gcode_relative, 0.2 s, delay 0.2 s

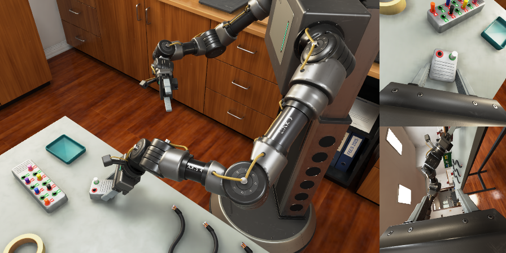R 488 75 145, -18 98 1, -1 1 -100, 68. L 658 377 27, 64 1 -77, 2 -100 0, 58. Camera 417 975 864, -1 -73 -68, -100 -2 3

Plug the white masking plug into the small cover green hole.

T2 G91 G1 X-0.2 Y-0.4 Z-0.5 A0.0 B0.0 C0.0 S84.5
